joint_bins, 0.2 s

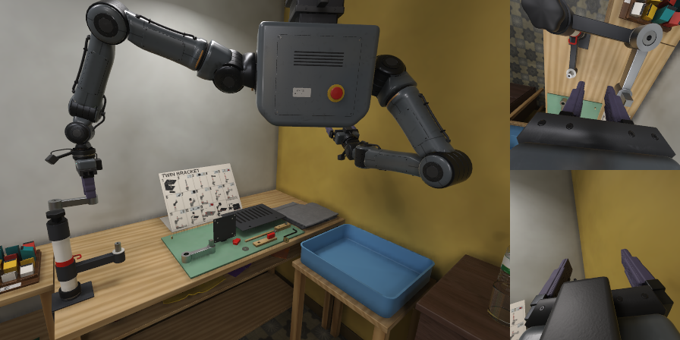R joints -44 20 -10 138 19 20 3, 376 -237 1286, 92 8 39, 6 -100 6, 94. L joints 38 120 -106 94 -25 20 21, 20 725 1073, 0 0 -100, 79 61 0, 38. Torso joints 716. Base. Camera -833 189 1394, 96 -3 -26, -3 -100 2

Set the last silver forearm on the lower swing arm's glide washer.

128 128 128 128 128 128 128 255 127 134 131 158 127 107 136 104 128 128 128 128
